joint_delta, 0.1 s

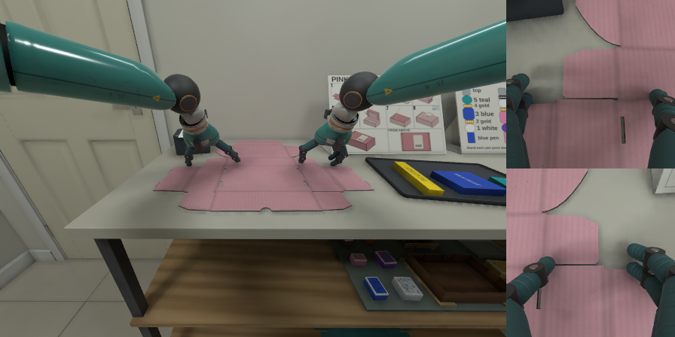R joints 85 43 -83 62 -113 46 -43, 714 -200 844, 55 5 -83, 4 -100 -3, 80, tips 0 -49 146, 12 47 147, -12 49 147. L joints 83 35 -76 60 -123 50 -37, 715 124 844, 58 -7 -81, -5 -100 5, 126, tips 0 75 145, 12 -74 147, -12 -74 147. Torso joints 469. Base. Head 0 25. Camera 199 0 1052, 91 0 -42, 0 -100 0

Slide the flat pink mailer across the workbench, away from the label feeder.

R496537497582493530546499t500500500i500500500m500499500 L493535501576504532530500m500501501 B500500500
